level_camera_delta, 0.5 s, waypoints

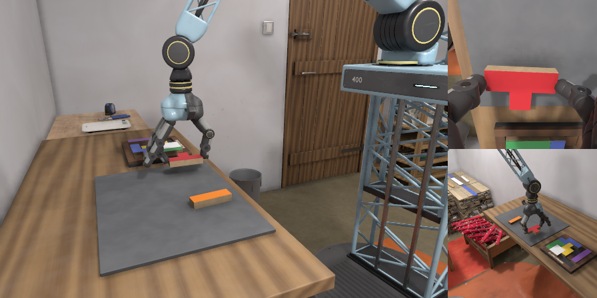R -117 292 856, -1 100 0, -95 -1 -33, 89, tips 0 -59 176, 30 106 172, 0 54 178, -30 99 175. Camera 357, 0 31 95, 100 2 0

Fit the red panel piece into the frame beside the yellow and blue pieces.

R484489522500532500485t500512500i500501499m500482498r500499501
